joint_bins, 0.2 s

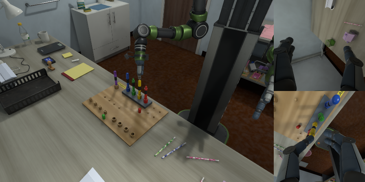R joints 34 -14 114 36 -83 115, 379 -346 194, 0 0 -100, -85 -53 0, 25, tips 0 -23 145, 12 20 146, -12 20 146. L joints 0 -3 132 0 -110 0, 545 223 406, 86 0 -51, -51 0 -86, 126, tips 0 75 145, 12 -74 147, -12 -74 147. Torso joints 777. Base. Camera 1047 142 775, -60 -46 -65, -60 80 -1

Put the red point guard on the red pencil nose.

121 132 128 128 124 129 49 128 128 128 128 128 128 128 128 128 128 128 128 128 128 128 255 128 128 128 128 128 128 128 128 128 128 128 128 128
